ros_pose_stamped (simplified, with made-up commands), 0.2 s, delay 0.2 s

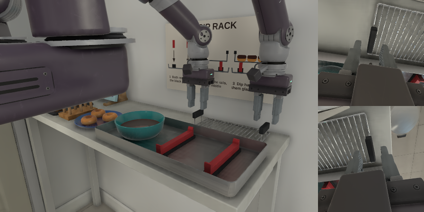R 530 -302 73, 0 1 -100, 0 -100 -1, 38. L 525 -81 75, -1 0 -100, 0 -100 0, 38. Base. Camera -111 -473 298, 71 64 -29, 66 -75 -4
right_pose: {position: {x: 0.5303, y: -0.3023, z: 0.0727}, orientation: {x: -1.000, y: 0.001, z: 0.002, w: 0.003}}
right_gripper: {position: 0.0377}
left_pose: {position: {x: 0.5246, y: -0.0806, z: 0.0746}, orientation: {x: -1.000, y: 0.001, z: 0.004, w: 0.001}}
left_gripper: {position: 0.0378}
base: {forward: 0.0000, left: 0.0000, turn_left: 0.000}

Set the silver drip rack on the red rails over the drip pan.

right_pose: {position: {x: 0.5299, y: -0.3025, z: 0.0729}, orientation: {x: -1.000, y: 0.002, z: 0.003, w: 0.002}}
left_pose: {position: {x: 0.5289, y: -0.0797, z: 0.0745}, orientation: {x: -1.000, y: 0.001, z: 0.001, w: 0.001}}
